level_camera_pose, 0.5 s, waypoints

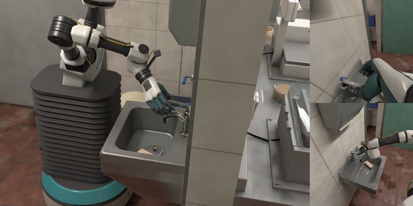R 90 790 1261, 74 67 -5, -9 1 -100, 46, tips 15 15 124, 21 76 125, 4 76 125, -13 77 122, -27 79 109. Camera 1059, 2 53 85, 100 -3 0
R522698565574567495491501400046t500500500i500500500m500500500r500500500l500500500

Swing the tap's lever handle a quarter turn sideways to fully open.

R525697551576565506507501400032t501504500r500501500
